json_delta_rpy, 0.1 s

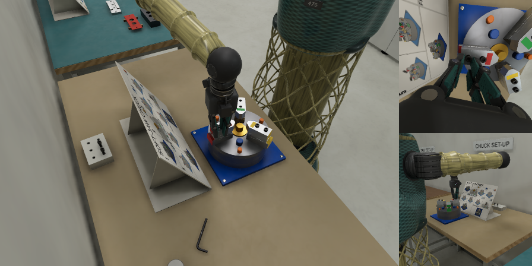R 680 -45 166, 0 1 -100, -76 65 0, 17. Base. Camera 1197 246 832, -53 -37 -76, -58 81 1

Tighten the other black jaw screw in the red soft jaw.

{"arm": {"position": {"x": 0.9, "y": -2.1, "z": -0.1}, "rotation": {"roll": 0.0, "pitch": 0.0, "yaw": -8.4}, "grip": 0.00}}
